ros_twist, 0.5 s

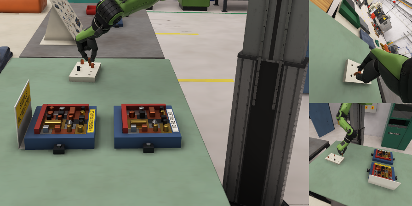R 343 -568 93, -28 -5 -96, 4 -100 4, 1, tips 15 35 124, 17 56 125, 7 44 64, -10 42 56. Base. Camera 1572 297 558, -83 -40 -39, -45 89 4

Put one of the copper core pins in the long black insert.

twist: {linear: {x: 0.144, y: 0.119, z: 0.005}, angular: {x: 0.23, y: -0.03, z: 0.77}}
gripper: {position: 0.000}
thumb: {thumb_x: 0.000, thumb_y: 0.000, thumb_z: 0.000}
index: {index_x: 0.000, index_y: 0.000, index_z: 0.000}
middle: {middle_x: 0.000, middle_y: 0.000, middle_z: 0.000}
ring: {ring_x: 0.000, ring_y: 0.000, ring_z: 0.000}
cmd_vel: {linear: {x: 0.000, y: 0.000}, angular: {z: 0.000}}
